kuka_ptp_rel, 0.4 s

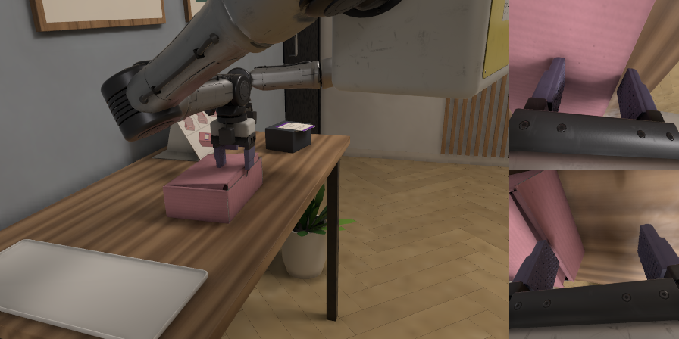R joints 52 32 -60 74 70 -84 14, 582 -211 870, -7 21 -97, 33 -92 -22, 94. L joints 62 6 -87 83 62 -86 7, 469 -70 879, 1 0 -100, -94 -33 -1, 62. Torso joints 407. Base. Camera -195 646 1207, 61 -72 -34, -78 -63 -5

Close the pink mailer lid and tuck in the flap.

R: PTP_REL {A1 -0.98, A2 5.92, A3 -0.87, A4 8.94, A5 -4.06, A6 1.02, A7 -0.72}
R: GRIP(53.9)
L: PTP_REL {A1 -1.51, A2 0.06, A3 2.33, A4 -3.32, A5 5.16, A6 0.47, A7 -4.07}
